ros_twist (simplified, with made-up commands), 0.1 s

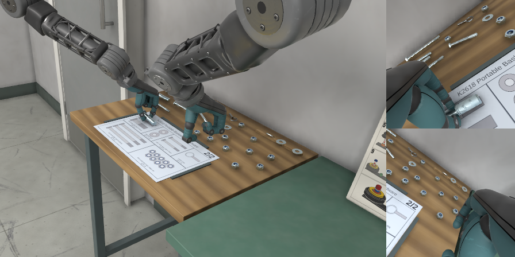R 213 -236 128, 0 0 -100, 100 3 0, 22, tips 16 21 106, 17 73 108, 6 43 74, -10 40 66. L 281 137 17, -1 0 -100, -100 -3 1, 3, tips 15 -34 124, 16 -60 125, 7 -45 64, -10 -42 56. Base. Camera -296 -847 568, 55 70 -46, 80 -59 5

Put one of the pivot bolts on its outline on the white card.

right_twist: {linear: {x: 0.000, y: 0.000, z: 0.000}, angular: {x: 0.00, y: 0.00, z: 0.00}}
right_gripper: {position: 0.023}
right_thumb: {thumb_x: 0.000, thumb_y: 0.000, thumb_z: 0.000}
right_index: {index_x: 0.000, index_y: 0.000, index_z: 0.000}
right_middle: {middle_x: 0.000, middle_y: 0.000, middle_z: 0.000}
right_ring: {ring_x: 0.000, ring_y: 0.000, ring_z: 0.000}
left_twist: {linear: {x: -0.001, y: 0.000, z: 0.017}, angular: {x: 0.00, y: 0.00, z: 0.00}}
left_gripper: {position: 0.006}
left_thumb: {thumb_x: 0.000, thumb_y: 0.021, thumb_z: 0.001}
left_index: {index_x: -0.001, index_y: -0.028, index_z: 0.002}
left_middle: {middle_x: 0.000, middle_y: 0.000, middle_z: 0.000}
left_ring: {ring_x: 0.000, ring_y: 0.000, ring_z: 0.000}
cmd_vel: {linear: {x: 0.000, y: 0.000}, angular: {z: 0.00}}
